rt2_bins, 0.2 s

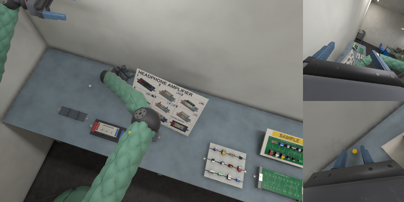R 1028 -141 45, 65 -41 -64, -54 -84 0, 42. L 894 25 661, 15 -99 -7, -98 -16 14, 110. Camera 374 -404 1230, 39 5 -92, 26 -96 5

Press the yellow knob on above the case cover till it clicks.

0 128 128 128 128 128 128 157 128 127 128 128 128 128 0
